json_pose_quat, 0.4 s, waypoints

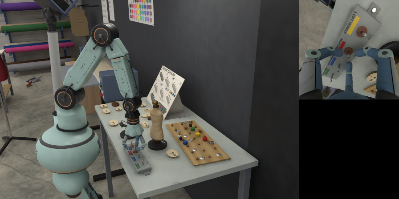R 265 -192 42, 0 0 -100, 100 -1 0, 34, tips 0 -25 132, 21 12 133, -22 12 133. Base. Camera -77 -1394 782, 32 88 -35, 93 -35 -5
{"arm": {"position": [0.265, -0.192, 0.042], "rotation": [0.000, -0.710, -0.704, 0.001], "gripper": 0.034, "thumb": [0.000, -0.025, 0.132], "index": [0.021, 0.012, 0.133], "middle": [-0.022, 0.012, 0.133]}, "base": [0.000, 0.000, 0.000]}

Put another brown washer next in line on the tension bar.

{"arm": {"position": [0.283, -0.223, 0.081], "rotation": [0.000, -0.704, -0.711, 0.001], "index": [0.022, 0.012, 0.132], "middle": [-0.022, 0.013, 0.132]}}
